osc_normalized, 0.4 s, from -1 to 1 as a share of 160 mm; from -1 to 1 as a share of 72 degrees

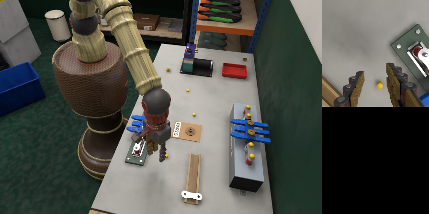R 475 -516 897, 0 0 -100, -77 64 1, 39. Base. Camera 562 -970 1623, -11 69 -72, 99 16 0

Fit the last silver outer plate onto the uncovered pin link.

[0.277, -0.199, -0.003, -0.005, 0.000, -0.225, 0.40, 0.000, 0.000, 0.000]
